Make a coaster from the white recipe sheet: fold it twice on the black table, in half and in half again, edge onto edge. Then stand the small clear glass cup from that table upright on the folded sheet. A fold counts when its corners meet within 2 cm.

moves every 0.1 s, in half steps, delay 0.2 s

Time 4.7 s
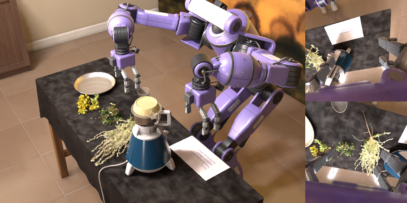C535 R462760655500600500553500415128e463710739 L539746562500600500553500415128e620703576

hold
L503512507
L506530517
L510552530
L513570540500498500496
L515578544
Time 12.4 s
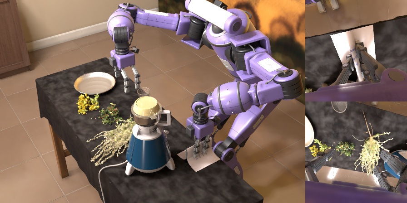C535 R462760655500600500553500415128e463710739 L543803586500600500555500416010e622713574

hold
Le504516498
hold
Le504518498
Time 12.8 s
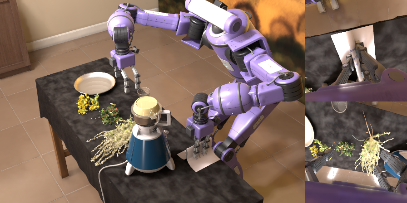C535 R462760655500600500553500415128e463711739 L543803586500600500555500416010e623716574

hold
Le505514499
Le508520498
Le508522498
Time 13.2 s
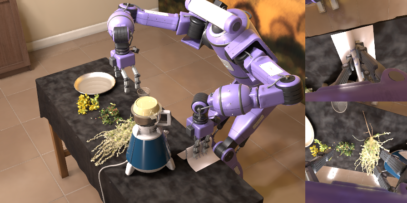C535 R462759655500600500553500415128e463710739 L543803586500600500555500416010e624719573

Le501522498
Le504524498
Le508528498
Le504534498
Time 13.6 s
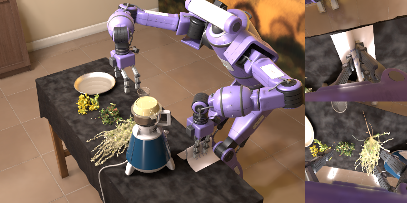C535 R462760655500600500553500415128e463711739 L543803586500600500555500416010e625724573

Re500498500 Le504538498
Le503542499
Le504554500
Le502556501
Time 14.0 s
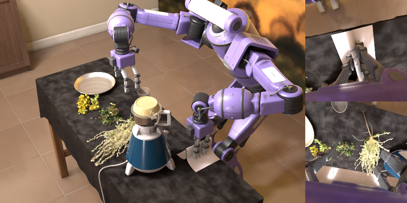C535 R462759655500600500553500415128e464710739 L543803586500600500555500416010e626731572

Le501564503
L499500502500500500497e498556503
L500496500e496524502
L500494500498500499497
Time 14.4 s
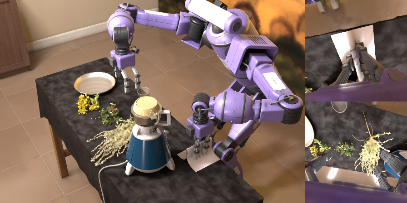C535 R462760655500600500553500415128e463711739 L543803586500600500555500416010e627743573

L499494502
L500494500
L500494500
L510484495507500504500
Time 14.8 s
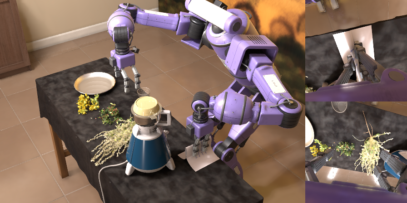C535 R462759655500600500553500415128e463710739 L543802586500600499555500417004e626746573

L526464483517502510500
L536450475522502513500e570458519
L536448475524502514500e562496521
L537454473526502515500e557528522
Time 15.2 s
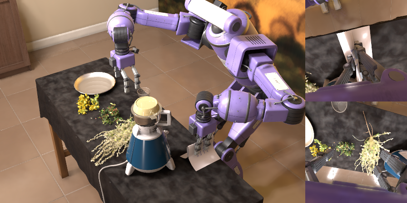C535 R462760655500600500553500415128e463710738 L546798584496600506555507416004e632740574

L540462468526502515500e549546523
L543472467527502516500
L543484472527502516500
L540494473527500516500e525542520
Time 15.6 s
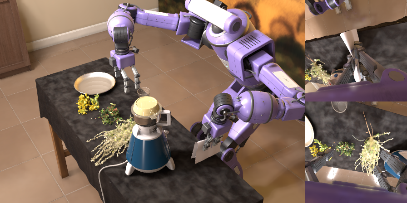C535 R462760655500600500553500415128e463710739 L554787577484596524551529419004e645744579

L541502471529500518500e528522519
L542506469529500518500e523518516
L542510469529500518500e515506509
L539518465526502515500e512498507
